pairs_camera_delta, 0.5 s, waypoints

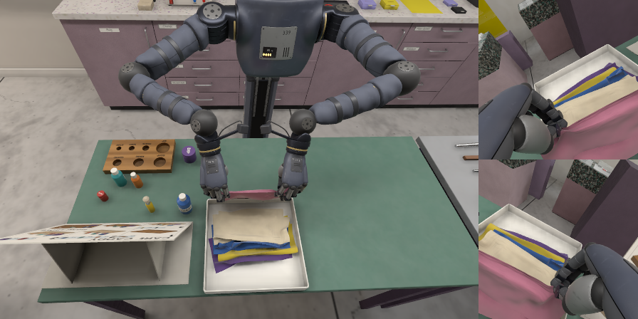R -38 98 773, 19 60 78, 5 78 -62, 0, tips 12 50 120, 18 57 125, 2 58 125, -12 48 120, -27 53 109. L 119 97 782, -24 61 76, -5 -78 62, 0, tips 11 -54 118, 20 -56 126, 2 -60 127, -12 -48 119, -28 -52 109. Base. Camera 826, 3 -59 -80

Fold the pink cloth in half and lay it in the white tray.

R: position x=-1 y=+10 z=-5 rotation rx=+0.0 ry=-0.1 rz=+0.1 thumb thumb_x=+8 thumb_y=+23 thumb_z=-14 index index_x=+2 index_y=-20 index_z=-9 middle middle_x=+2 middle_y=-10 middle_z=-5 ring ring_x=+0 ring_y=+0 ring_z=-1 little little_x=+0 little_y=+0 little_z=+0 | L: position x=+2 y=+9 z=-5 rotation rx=+0.0 ry=+0.0 rz=-0.2 thumb thumb_x=+8 thumb_y=-21 thumb_z=-13 index index_x=+0 index_y=+21 index_z=-10 middle middle_x=+2 middle_y=+15 middle_z=-7 ring ring_x=+0 ring_y=+0 ring_z=+0 little little_x=+0 little_y=+0 little_z=+0 | base forward=+0 left=+0 turn_left=+0.0
